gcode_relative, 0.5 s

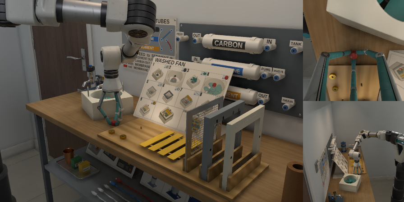R 413 -309 15, 0 0 -100, 64 -77 0, 22, tips 0 -16 199, 14 8 199, -16 10 199. Base. Camera -600 -951 513, 86 39 -32, 41 -91 -1

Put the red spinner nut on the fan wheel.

G91 G1 X0.3 Y0.9 Z13.0 A0.0 B0.0 C0.3 S7.1
